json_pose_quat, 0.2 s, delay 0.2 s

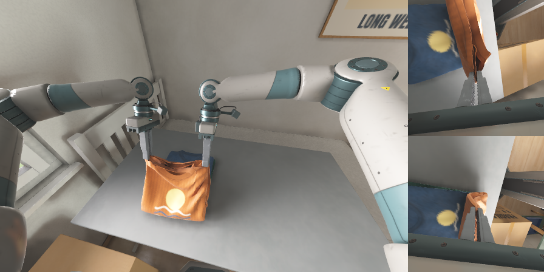R 470 33 252, -34 4 -94, -94 7 35, 6. L 488 273 247, -35 3 -94, -92 16 35, 7. Base. Camera 141 10 666, 76 7 -65, 9 -100 0
{"right": {"position": [0.470, 0.033, 0.252], "rotation": [0.115, 0.668, -0.723, -0.133], "gripper": 0.006}, "left": {"position": [0.488, 0.273, 0.247], "rotation": [0.123, 0.634, -0.753, -0.127], "gripper": 0.007}, "base": [0.000, 0.000, 0.000]}

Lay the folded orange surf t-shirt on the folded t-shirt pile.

{"right": {"position": [0.496, 0.030, 0.226], "rotation": [0.116, 0.668, -0.723, -0.135], "gripper": 0.007}, "left": {"position": [0.512, 0.270, 0.221], "rotation": [0.126, 0.634, -0.751, -0.132], "gripper": 0.008}}
